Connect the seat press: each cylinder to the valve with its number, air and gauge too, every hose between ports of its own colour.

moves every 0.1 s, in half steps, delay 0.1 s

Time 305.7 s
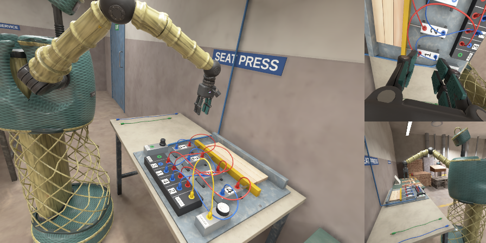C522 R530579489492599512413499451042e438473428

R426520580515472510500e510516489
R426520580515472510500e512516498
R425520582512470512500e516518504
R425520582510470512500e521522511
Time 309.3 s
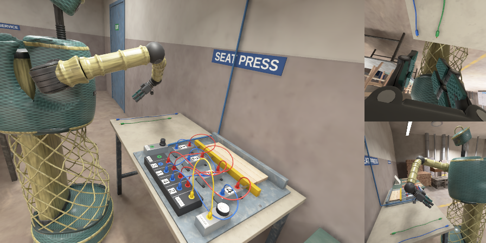C522 R410608613434570474536499407042e458512522

B500500528
hold
R503498496
hold
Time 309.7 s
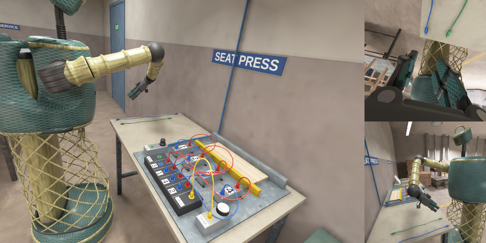C522 R401608621437570467545499411042e457512535

hold
hold
R494518501497498508500
R488536498494496515500
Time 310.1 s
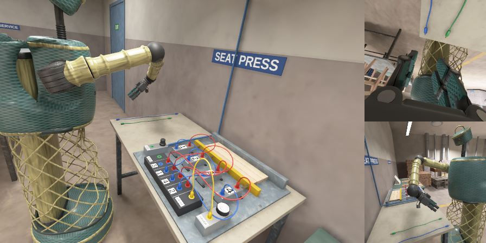C522 R401608621437570468545499411042e457512534

R486550500489496521500
R484554502488496525500
R482554499486496526500e504594525
R482554497486494526500e500598524
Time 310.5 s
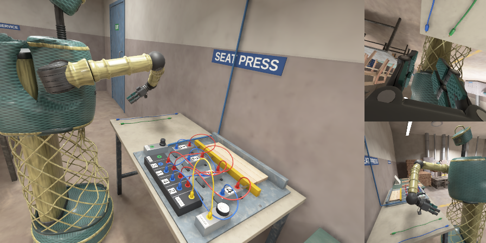C522 R398618621428558461547500412042e458527539

R482554499486494524500e494596525
R480554499486496524500e490594525
R480556497487496522500
R480558497489496519500
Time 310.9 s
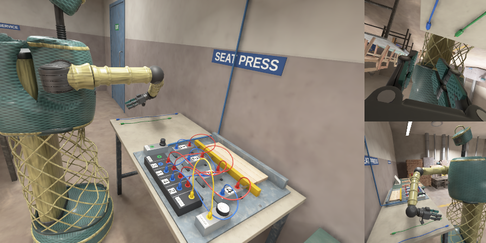C522 R394630621420538453551500414042e457548544

R482552497492496511500
R484540496495498507500e488546510
R490522497e498528500
hold
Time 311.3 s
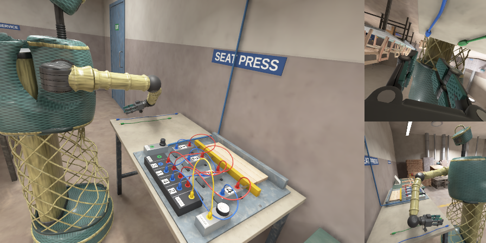C522 R390641620418526449553500415042e454563548

hold
hold
R488512496500500500486
R479524491
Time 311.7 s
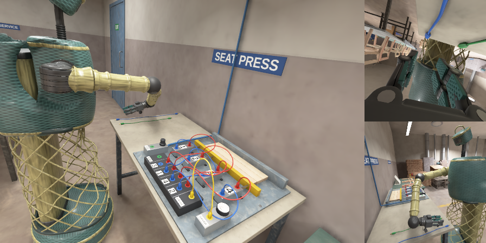C522 R390642620418526449553500415042e454564548

R468532487502498500500e501540490
R464536487e502552486
R466534487e499538492
R468532487e496522499
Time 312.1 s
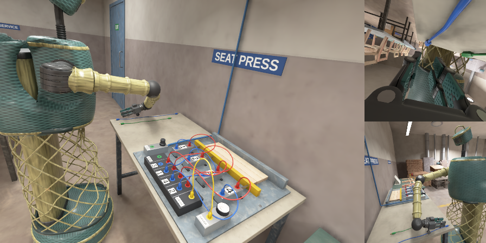C522 R384649617418526448554500416028e454571547

R473526490e496514501
R481518493e498510500
R487514494e498508500
R493510495e498506502
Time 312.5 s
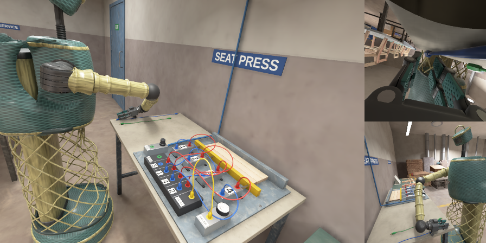C522 R378654615418526448554500416028e453575547

R496504497e500502500
R498502500e500502500
hold
hold
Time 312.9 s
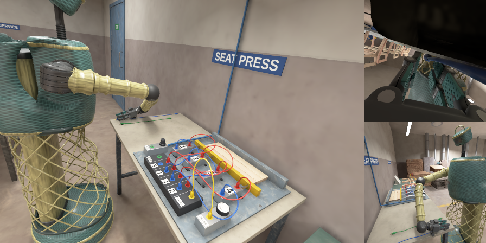C522 R377656614418526448554501416028e453576547

R496504497
R492508497
R492508497
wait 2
R490508497500500500490
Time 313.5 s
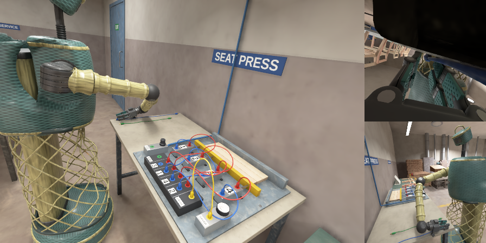C522 R377656614418526448554500416028e453576547

R490508497500500500490
R492508497502500500490
R496508497502500498482
R496508497
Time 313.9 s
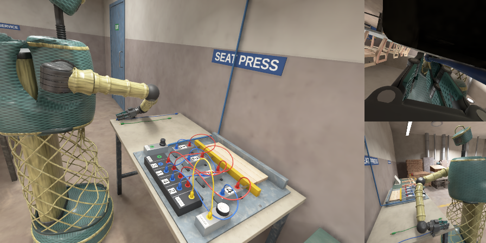C522 R376656614419526448554500416016e452576547

hold
R498496498
R505476497502500498500
R515454492503500496500e521460483
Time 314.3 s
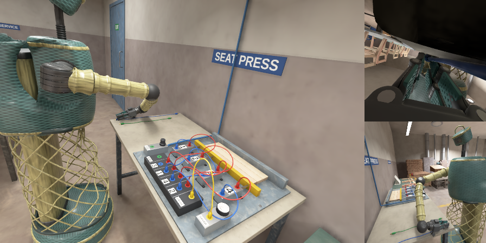C522 R376655614419526448554500416014e453575547

R525438483503500494500e530444472
R527440480503500494500e531444468
R525454479503500494500
R516474486
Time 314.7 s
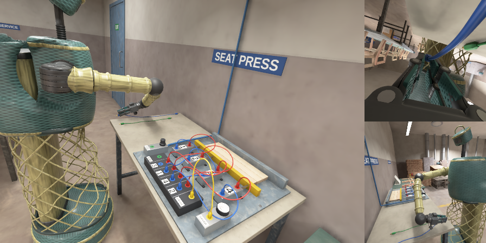C522 R381643610420532449554500416014e459564542

R507490493
R502498498500500500500
hold
hold
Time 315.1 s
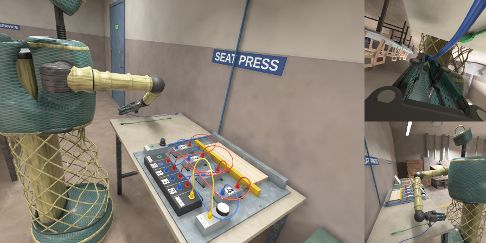C522 R383640609420533449554500416014e461560539

hold
hold
R500502502
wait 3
R517484480503500496500
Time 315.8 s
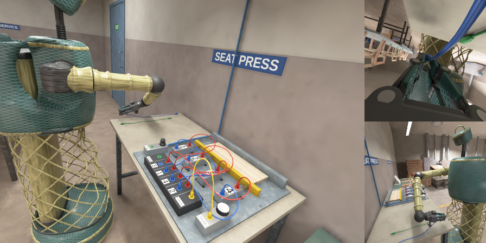C522 R383641609420533449554500416014e461561539

R538468461505500495500
R559456446505500491500
R568454437506500489500e539436431
R572458434508500489500e538436421
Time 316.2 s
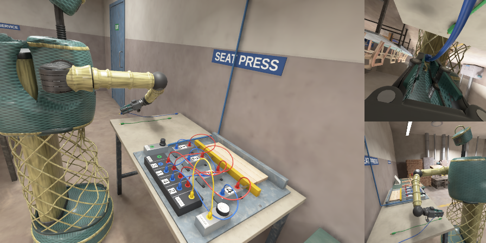C522 R391635601422538450554500416014e466551532

R575462430508498489500e532432420
R575464430506498487500e526434423
R577466431506500487500e522436418
R579466431506500487500e519440416
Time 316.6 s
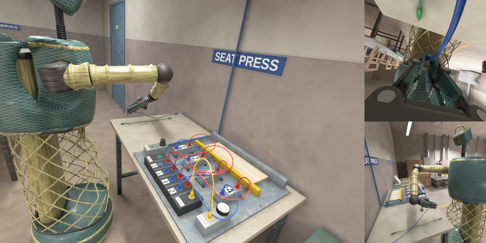C522 R407626587426548453554501416014e474536514

R579468431508500487500e515444413
R575468430508498487500e511448415
R577468431506498487500e507448414
R577468431506500487500e502450417
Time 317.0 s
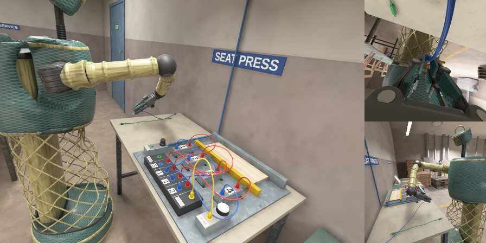C522 R424619571431558457553501415014e477524494

R577468429508500487500e498452415
R577468431508498487500e494456414
R575468432506498487500e492462418
R577468431506500487500e490466418
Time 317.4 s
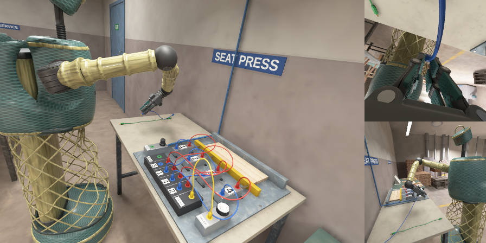C522 R441613556437567461553501415014e477513474

R575468430506500487500e486466419
R575470430508500487500e483470421
R573470430508498487500e481474420
R572470426506498487500e480476418
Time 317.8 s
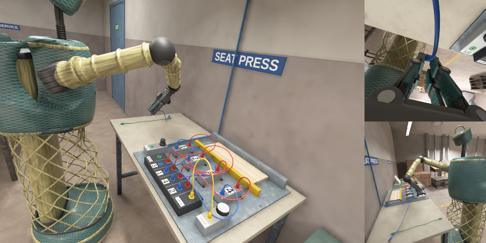C522 R459606540443575466553501415014e474506455

R566472423506500487500e476478418
R563474418506500487500e472482413
R558478411506500485500e469488410
R552480409508500485500e465490408
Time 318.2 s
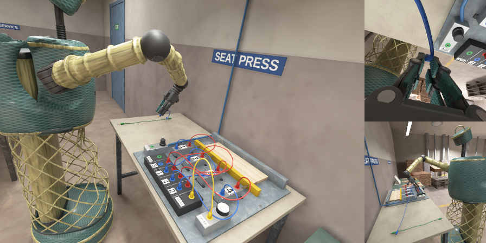C522 R474600523451582470553501415014e469502436

R542484405508498485500e460496401
R533488402508498485500e454500398
R523494396508500485500e449506395
R512498395508500485500e441514390
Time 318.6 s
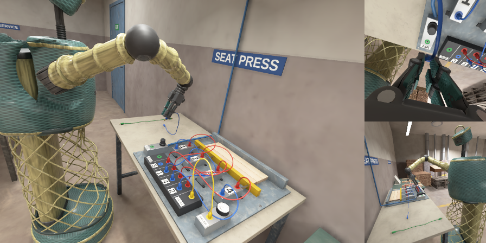C522 R484596502461589476553501415014e460501413

R503506395508500485500e436524387
R497516398509500483500e432536389
R493528400509500481500e426546388
R492542406511500477500e419562389
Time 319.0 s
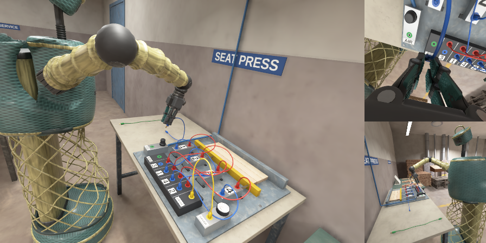C522 R486598478472594483553501415014e446506388

R492556414514500474500e413578390
R494570428519500470500
R496576443521500465500e404584411
R498580459522500463500e406584423
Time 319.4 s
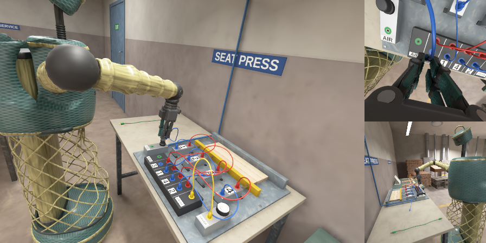C522 R484610459491599495553501415014e427523363

R498578473519500464500e416596437
R500568484517500470500
R501552490514500476500
R499526496508500487500
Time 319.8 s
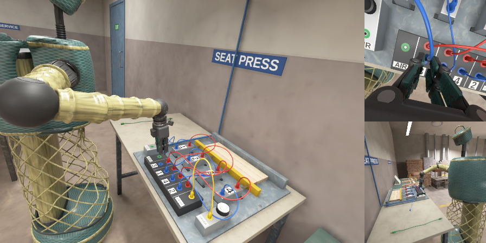C522 R484627452516598510553500415014e409542349

R498508500
R500500502
hold
hold
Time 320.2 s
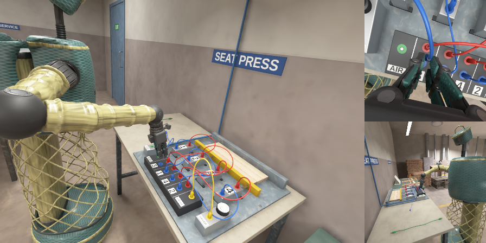C522 R484631451522597514553500415014e405547347

hold
R500498502
hold
R499498504
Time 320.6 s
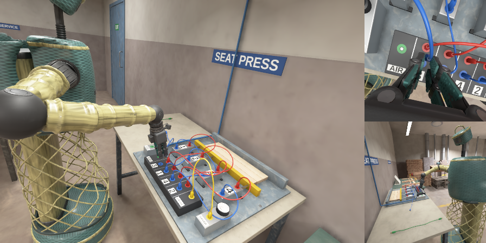C522 R484631451521597514553500415014e405547347

hold
hold
R500498500
R494502497
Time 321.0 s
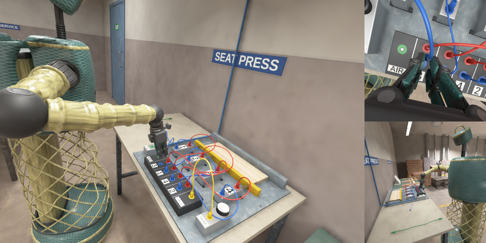C522 R484630451521597514553500415014e405546347

R485510494500502498500
R477520491
R475524490
R479526491
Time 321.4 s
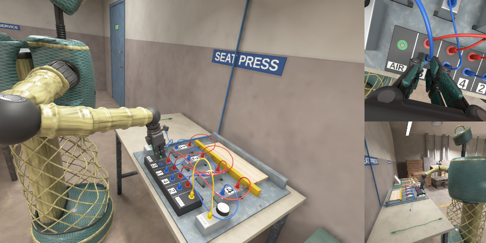C522 R481634450522596514553500415014e402550346

R488526496
R496522499
R500516502
R500512502
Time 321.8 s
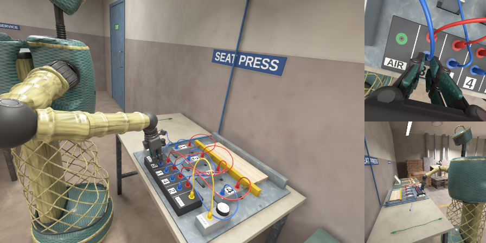C522 R479639449522597514553500415014e400553345

R500508500
R500506500
R500506500498502500500
hold
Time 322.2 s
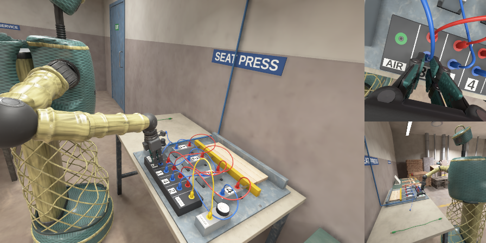C522 R479640449523596514553500415014e400552345

hold
R500514500
R500522498
R500524498
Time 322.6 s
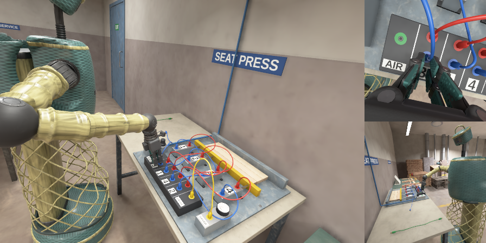C522 R479641449524596514552499415014e400552345

R498524498
R498530498
R499532496
R501532496
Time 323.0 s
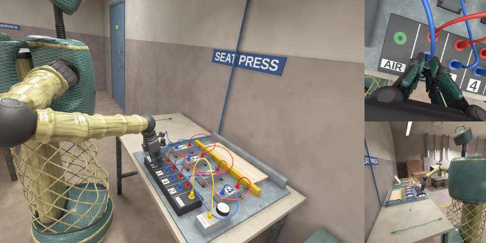C522 R478642449526596514552499415014e400553345

R501526496
R500516498497500506500
R500508498
R500500500
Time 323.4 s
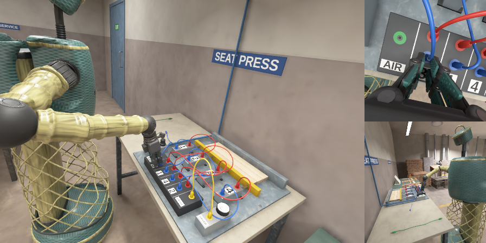C522 R479643449525596515552500415014e400553345

R500494500
R500492500
hold
hold
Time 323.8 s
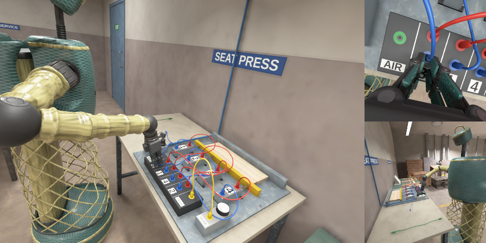C522 R479642449522596514552500415014e401552346

R498498502500500500500
hold
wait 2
R500498502
hold
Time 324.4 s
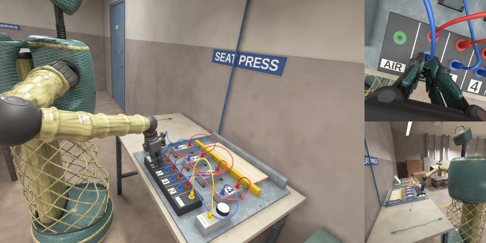C522 R479642449522596514552500415014e402551346

hold
hold
R498498502500500500510
hold
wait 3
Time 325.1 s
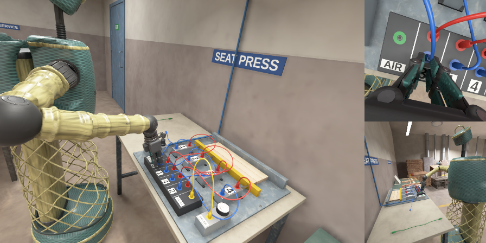C522 R479642449522597514552500415014e402551346

hold
R500500500
hold
R500492500
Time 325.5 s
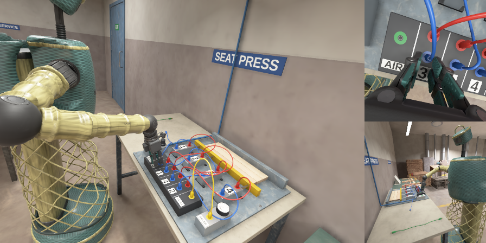C522 R479642449522597514552500415024e402551346

R500464502500500498500
R500434502500500498518
R500410502
R498398502
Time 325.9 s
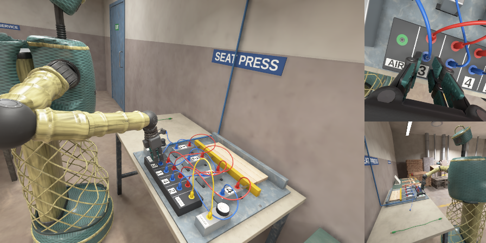C522 R479635449523596514552500415026e398553344

R500392502
R499396504498502502500
R499394506497508508500
R499394508494514511500
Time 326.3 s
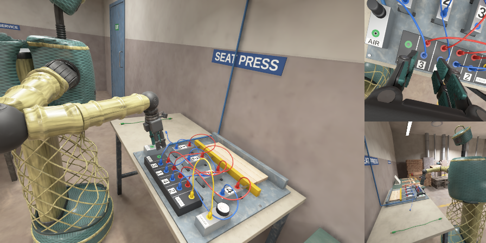C522 R479612449523596513552499414042e396555344

R500394512491520517500
R499396520491526521500
R499400534490530525500
R501406547490532527500
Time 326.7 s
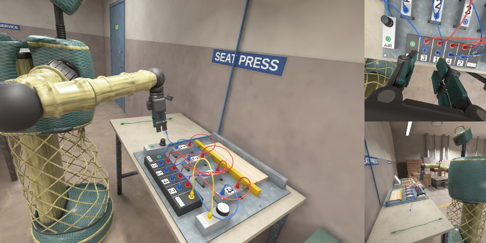C522 R479589451513599506538500408042e405540348

R503416559492532527500
R504428567496534528500
R503444573498534526500e560412570
R502458579498532526500e560428572
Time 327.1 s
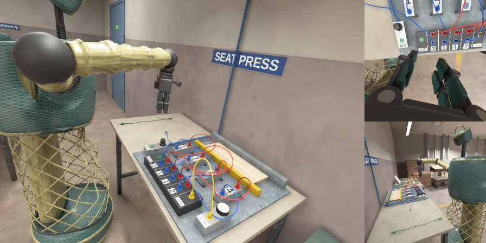C522 R479570463493600499514500401042e420514361

R504470583500530526500e558438573
R506478586502532527500e554448571
R505488588504534527500e553462568
R505494588506532527500e548474562
